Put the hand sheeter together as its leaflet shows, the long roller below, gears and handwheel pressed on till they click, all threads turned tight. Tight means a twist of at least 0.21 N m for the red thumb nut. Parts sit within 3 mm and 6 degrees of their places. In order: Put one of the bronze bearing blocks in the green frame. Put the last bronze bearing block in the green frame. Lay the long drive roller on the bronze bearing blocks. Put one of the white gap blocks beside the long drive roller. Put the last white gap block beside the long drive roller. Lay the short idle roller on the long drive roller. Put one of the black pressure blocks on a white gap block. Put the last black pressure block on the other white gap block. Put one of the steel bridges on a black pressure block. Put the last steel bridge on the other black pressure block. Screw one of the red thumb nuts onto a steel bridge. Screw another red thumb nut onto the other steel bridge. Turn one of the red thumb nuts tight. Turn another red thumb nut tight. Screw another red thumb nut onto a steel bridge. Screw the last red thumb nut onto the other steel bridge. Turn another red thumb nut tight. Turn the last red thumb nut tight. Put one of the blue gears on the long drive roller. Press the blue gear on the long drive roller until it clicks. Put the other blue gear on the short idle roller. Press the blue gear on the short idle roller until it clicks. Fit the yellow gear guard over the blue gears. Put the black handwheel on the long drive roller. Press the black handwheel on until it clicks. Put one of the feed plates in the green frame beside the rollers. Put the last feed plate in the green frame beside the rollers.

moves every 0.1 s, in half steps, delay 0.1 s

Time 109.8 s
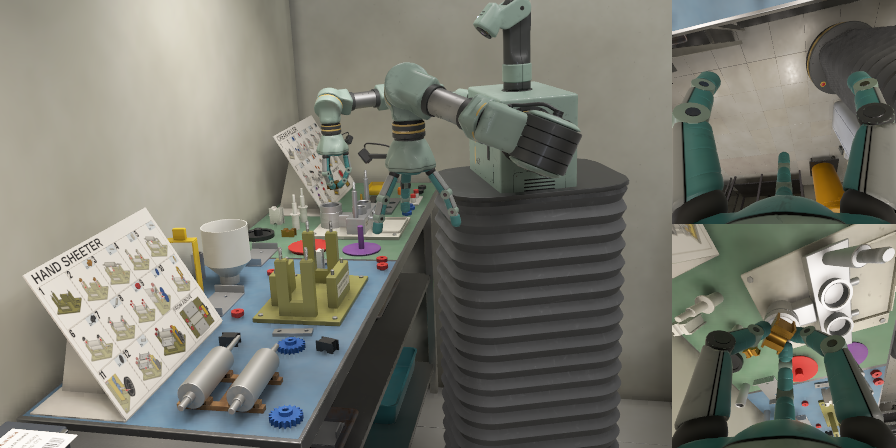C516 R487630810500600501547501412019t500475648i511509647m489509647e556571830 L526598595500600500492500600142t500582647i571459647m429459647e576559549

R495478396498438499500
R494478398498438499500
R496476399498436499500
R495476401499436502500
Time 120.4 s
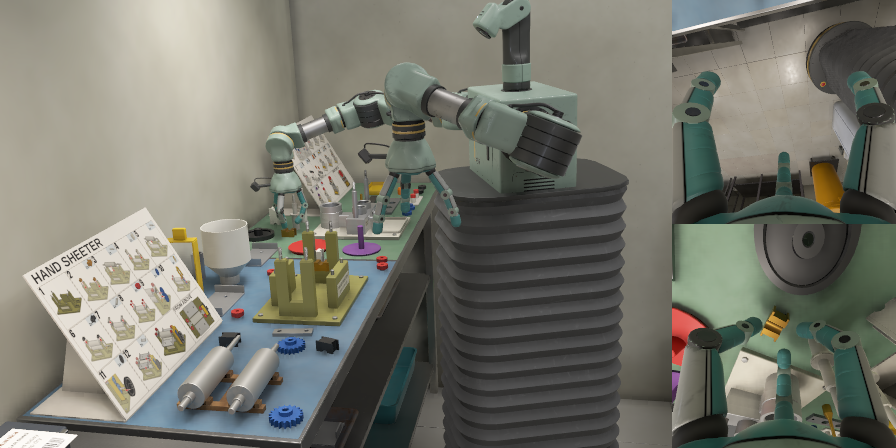C516 R451654803500600499529501596041t500464646i521513647m478512647e519576805 L526598594500600500492500600142t500582647i571459647m429459647e576559549

hold
hold
R503498497
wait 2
R503496499
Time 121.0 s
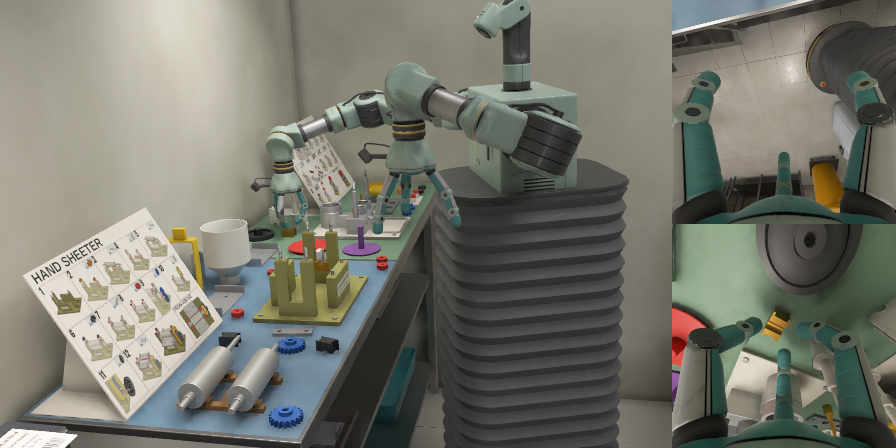C516 R451654802500600499529501596041t500464646i521513647m478512647e519576805 L526598594500600500492500600142t500582647i571459647m429459647e576559549

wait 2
R503512497502498501500
R506526496
R506532496
R503526497
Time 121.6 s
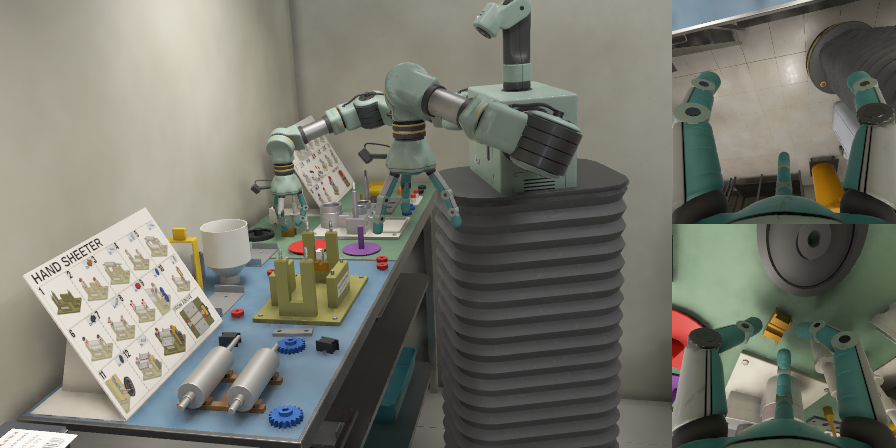C516 R452657802500600500529500596041t500464646i521513647m478512647e519577805 L526598594500600500492500600142t500582647i571459647m429459647e576559549

R503516499
hold
hold
hold
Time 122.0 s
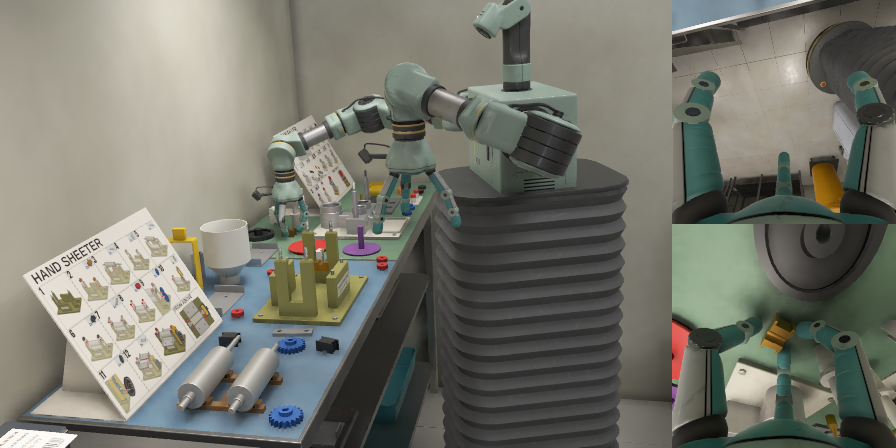C516 R452661802500600500529500596041t500464646i521513647m478512647e519579805 L526598594500600500492500600142t500582647i571459647m429459647e576559549

Rt500513500i491494500m510494500
hold
hold
Rt500507500i494496499m505497499
Rt500511498i493494497m507495497
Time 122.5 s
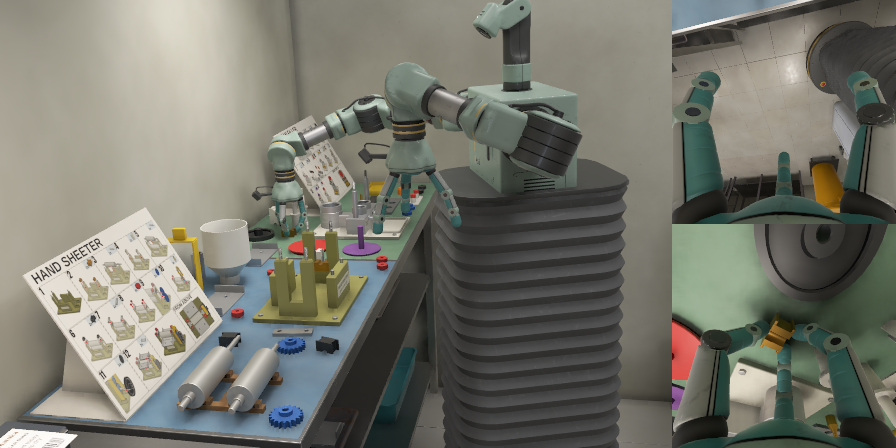C516 R452661801500600500529500596025t500473647i515509648m486509648e519579805 L526598594500600500492500600142t500582647i571459647m429459647e576559549

Rt500515497i491492496m508493496
Rt500517494i491490494m508491495
Rt500519492i491488493m508488494
Rt500520490i492486492m507486493
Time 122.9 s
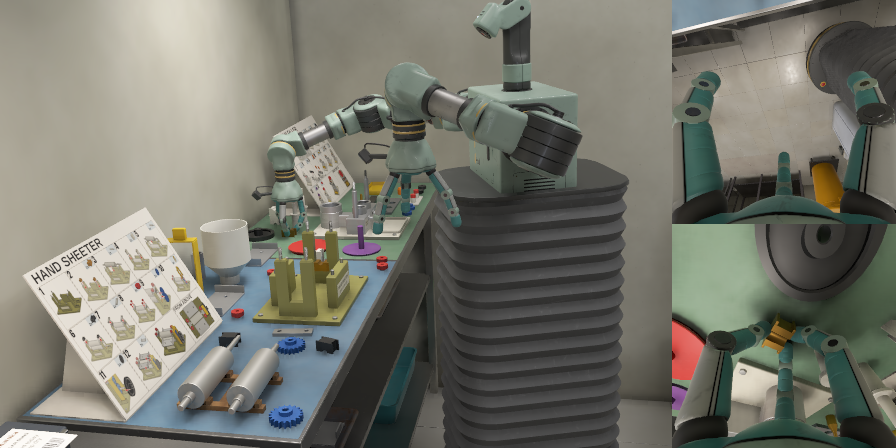C516 R452661801500600500529500596020t500475648i511509647m488509647e519579805 L526598594500600500492500600142t500582647i571459647m429459647e576559549

hold
hold
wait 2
R507488477
R514476450
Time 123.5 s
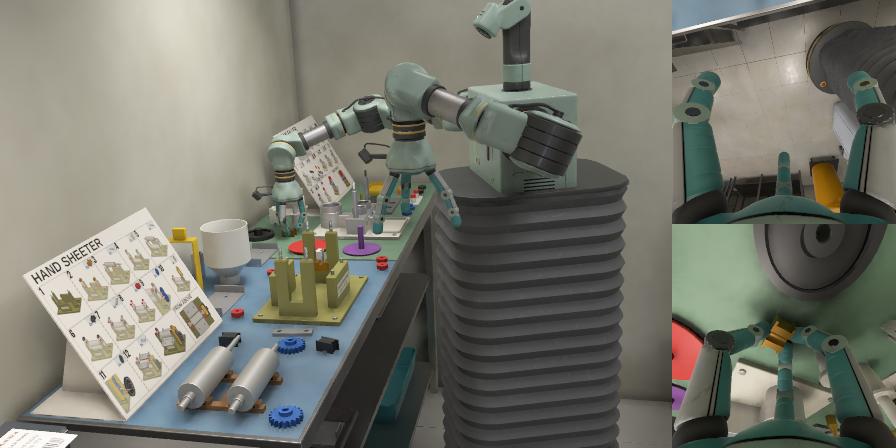C516 R452661801500600500529500596020t500475647i511509647m489509647e519579805 L526598594500600500492500600142t500582647i571459647m429459647e576559549

R521462418499496502500
R525452396
R529446380500494500500
R532444375500494500500
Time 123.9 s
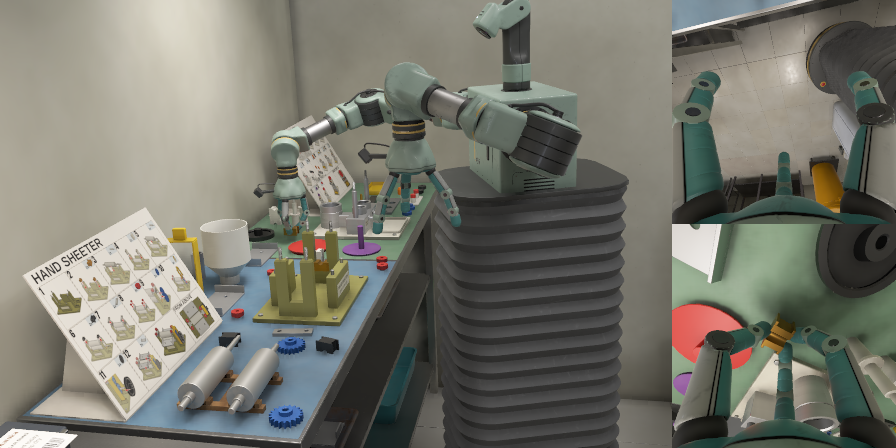C516 R455654786499600500527500596020t500475648i511509646m489509647e520575806 L526598594500600500492500600142t500582647i571459647m429459647e576559549

R530444374498494499500
R530444374498494499500
R530444374498494499500
R532448375500494500500
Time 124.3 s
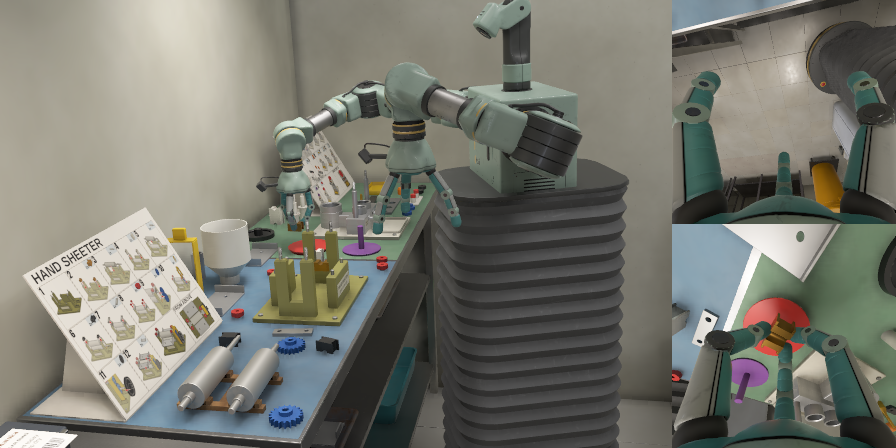C516 R460645762499600500523500597020t500475648i511509646m489509647e518569803 L526598594500600500492500600142t500582647i571459647m429459647e576559549

R530454378498494499500
R528464388
R521484416498496499500
R516502444
